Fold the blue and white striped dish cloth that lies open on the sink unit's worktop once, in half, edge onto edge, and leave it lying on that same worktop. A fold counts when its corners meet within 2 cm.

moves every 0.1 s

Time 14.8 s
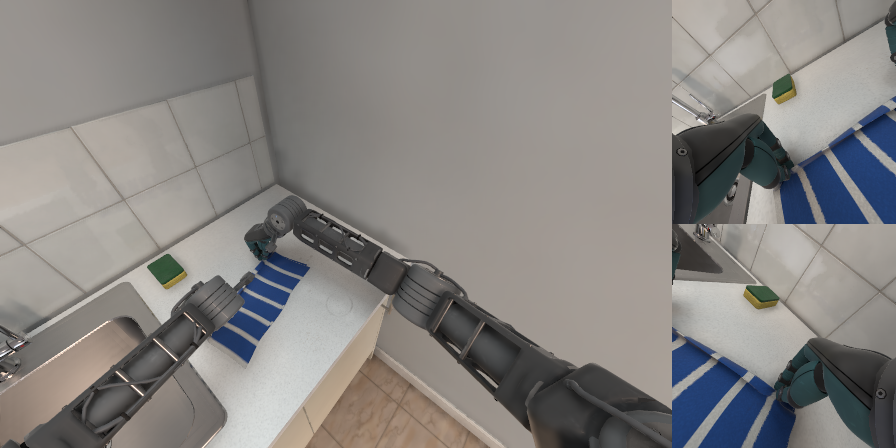C545 R445653372499600500408499540000t514545623i522554626m504553624r487552622e542612313 L423654321499600501592501461000t511459623i520450625m504446626r487446623e419587226

Rt501473500i499522499m500521501r499526500 Lt504525502i501470502m500480500r499471501
Rt500472502i500518500m500515500r500519500 Lt504527502i500475500m500483499r501481499
Rt500485500i500512499m500512499r501510499 Lt501514500i500489498m499487499r502494498
Rt500495500i500505500m500507500 Lt500503499i500498499m499494499
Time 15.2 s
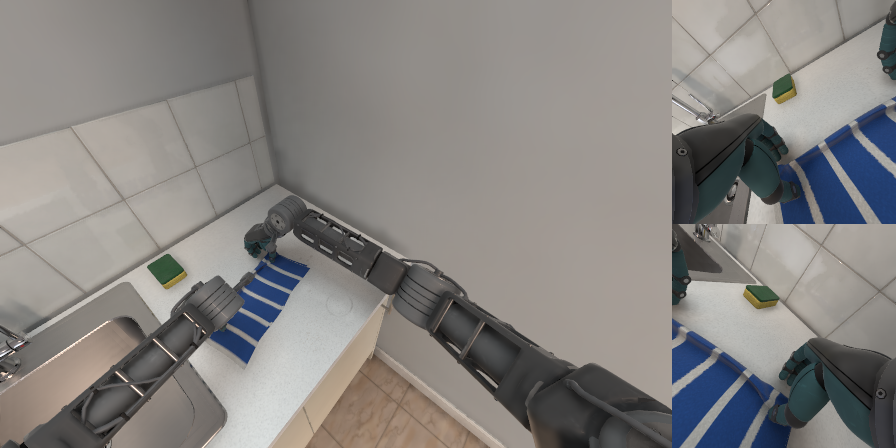C545 R445653372499600500408499540042t515517624i521575625m504574625r487576622e542612313 L423654321499600501592501461045t516484624i521423625m504425625r488423622e419587226

Lr500500499
hold
hold
hold
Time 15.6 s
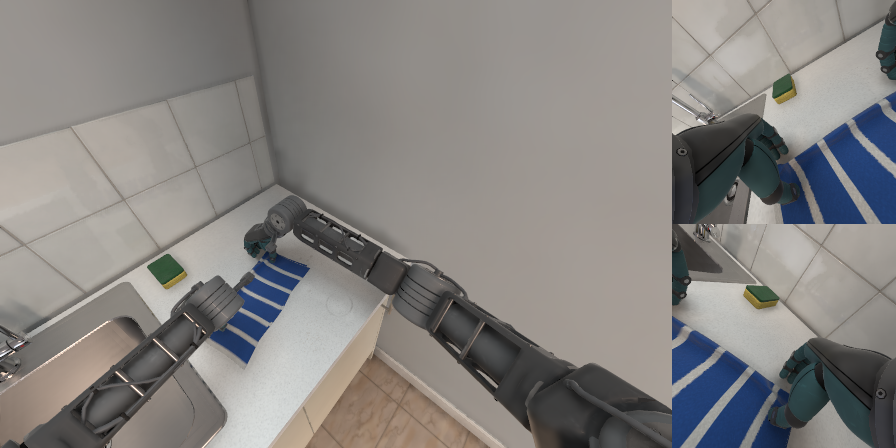C545 R445653372499600500408499540046t515516624i521577626m504577625r488578622e542612313 L423654321499600501592501461045t515483624i521423625m504423625r487423621e419587226

hold
R498500501 L499501501
R496501502 L496501502
R491501504 L491501504
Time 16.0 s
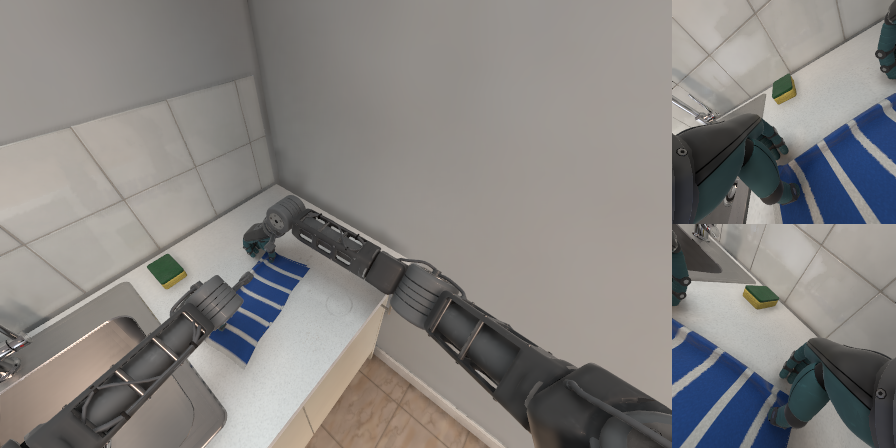C545 R444654372499600500408499539046t515516624i521577626m504577625r488578622e541612313 L422654322499600501592501461045t515483624i521423625m504423625r487423621e419587226

R486501506 L485501506
R484499507 L484499507
R486495506 L487495506
R493486504 L493486502
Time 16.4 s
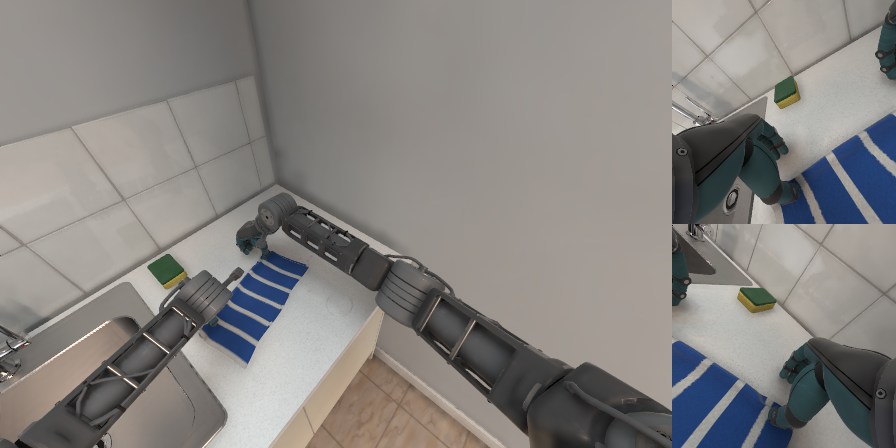C545 R439653375499600500408500539046t515516624i521577626m504577625r488578622e534607312 L417653324499600500592501461045t515483624i521423625m504423625r487423621e419587226

R500475503 L498475498
R510463502 L505463492e489481493
R521456501 L514456485e486476490
R533455500 L523455478e485476488
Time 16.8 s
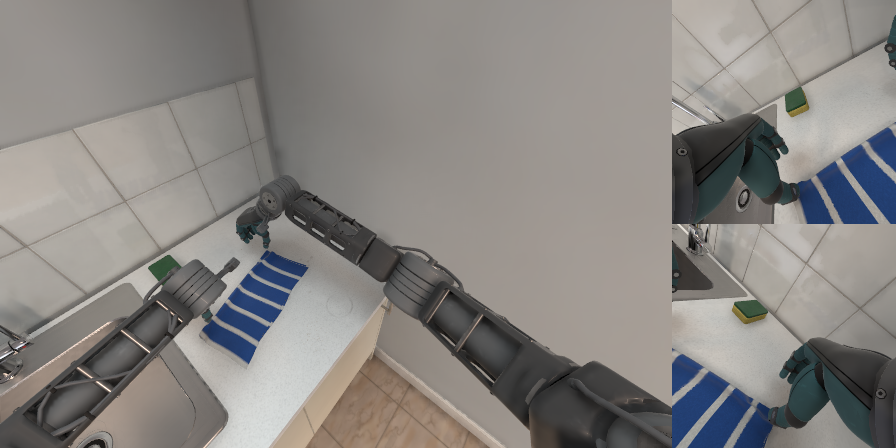C545 R444639375499600501408499540046t515516624i521577626m504577625r488578622e538605315 L420639320499600501592501461045t515483624i521423625m504423625r487423621e415582223

R542460498 L531460472e486478488
R537471497e536502511 L527470475e490485491
R520485497 L516485486
R505495499 L504495496
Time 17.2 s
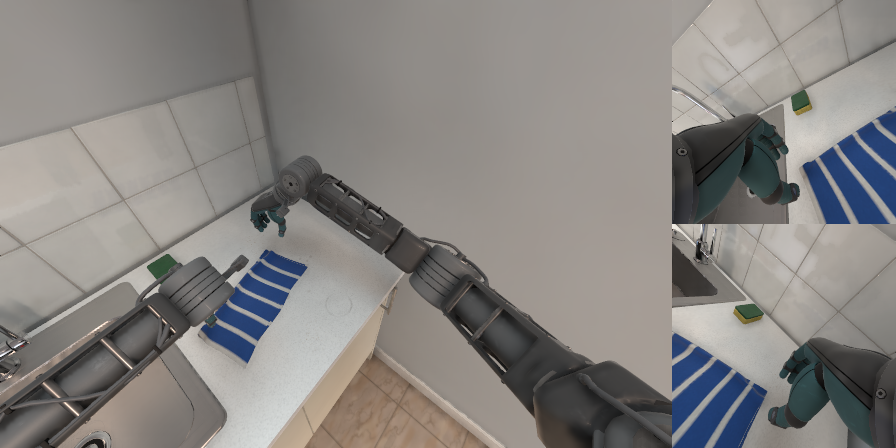C545 R455628374499600501408499540046t515516624i521577626m504577625r488578622e551605319 L428628312499600501592501461045t515483624i521423625m504423625r487423621e411575220

hold
hold
hold
hold
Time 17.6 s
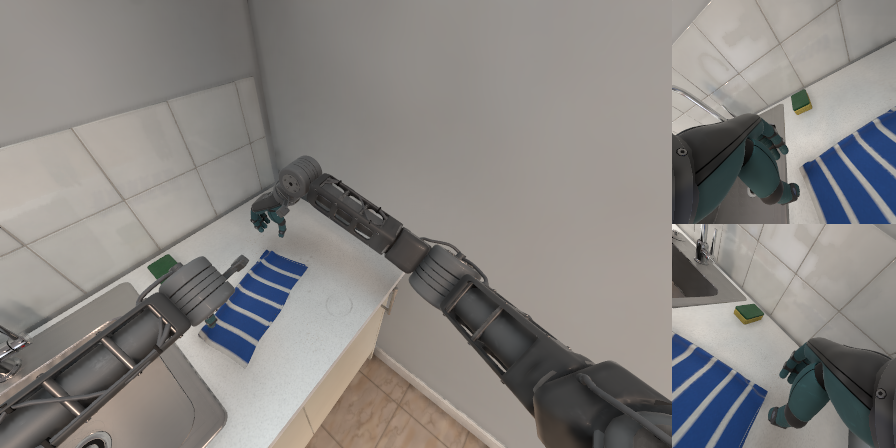C545 R455628374499600500408499540046t515516624i521577626m504577625r488578622e551605319 L428628312499600501592501461045t515483624i521423625m504423625r487423621e411575220

hold
hold
hold
hold
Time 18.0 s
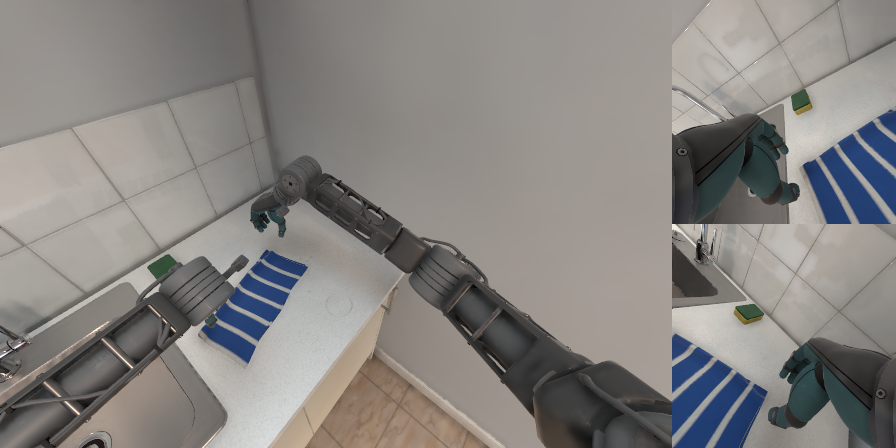C545 R455628374499600500408499540046t515516624i521577626m504577625r488578622e551605319 L428628312499600501592501461045t515483624i521423625m504423625r487423621e411575220

hold
hold
hold
hold
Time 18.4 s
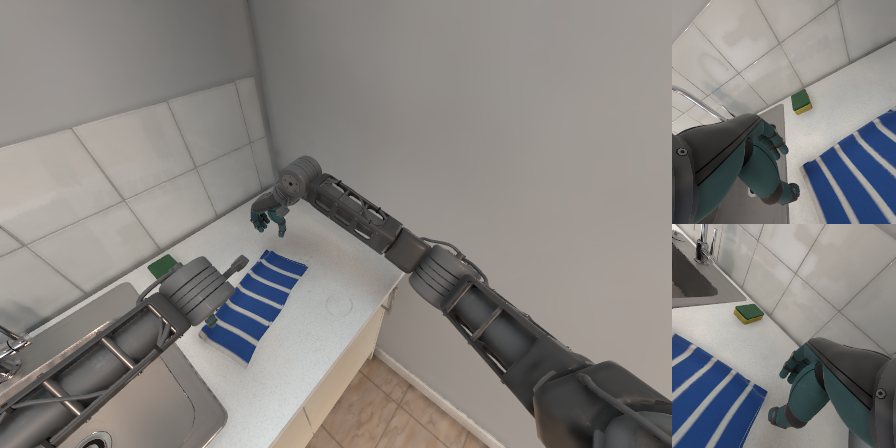C545 R455628374499600500408499540046t515516624i521577626m504577625r488578622e551605319 L428628312499600501592501461045t515483624i521423625m504423625r487423621e411575220

hold
hold
hold
hold
